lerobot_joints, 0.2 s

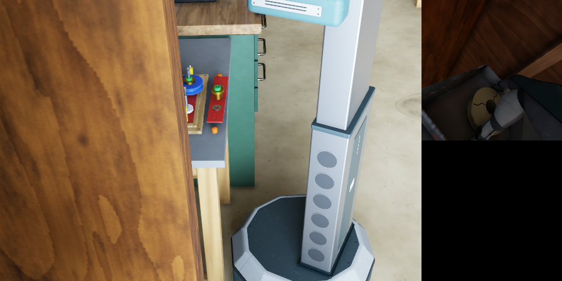R joints -37 100 44 -1 0, 593 425 882, 0 0 -100, 80 61 0, 96, tips 15 -12 123, 24 105 124, 6 107 126. Torso joints 966. Base. Camera -408 1299 1847, 40 -66 -63, -87 -48 -6
{"j1.pos": -37.3, "j2.pos": 100.0, "j3.pos": 43.8, "j4.pos": -0.8, "j5.pos": 0.1, "grip.pos": 100, "thumb_x.pos": 15.1, "thumb_y.pos": -12.4, "thumb_z.pos": 122.9, "index_x.pos": 24.0, "index_y.pos": 105.2, "index_z.pos": 124.5, "middle_x.pos": 6.2, "middle_y.pos": 106.6, "middle_z.pos": 125.5, "t1.pos": 966.0, "forward.pos": 0.0, "left.pos": 0.0, "turn_left.pos": 0.0}

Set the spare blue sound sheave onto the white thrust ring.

{"j1.pos": -37.3, "j2.pos": 96.4, "j3.pos": 48.5, "j4.pos": -2.0, "j5.pos": 0.1, "grip.pos": 100, "thumb_x.pos": 15.0, "thumb_y.pos": -13.1, "thumb_z.pos": 123.0, "index_x.pos": 24.0, "index_y.pos": 105.8, "index_z.pos": 124.6, "middle_x.pos": 6.1, "middle_y.pos": 107.3, "middle_z.pos": 125.5, "t1.pos": 966.1, "forward.pos": 0.0, "left.pos": 0.0, "turn_left.pos": 0.0}
